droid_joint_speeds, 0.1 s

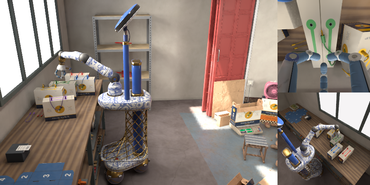R joints -6 50 -56 65 47 77 -102, 628 -206 242, 17 0 -98, 53 84 9, 21, tips 0 -18 133, 15 9 133, -16 9 133. Torso joints 572. Base. Camera -28 2340 1039, -6 -93 -36, -100 7 -1

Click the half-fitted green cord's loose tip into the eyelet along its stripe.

[0.00, 0.00, 0.00, 0.00, 0.00, 0.00, 0.00, 0.86, 0.000, 0.000, 0.000, 0.000, 0.000, 0.000, 0.000, 0.000, 0.000, 0.000, 0.000, 0.000, 0.00]
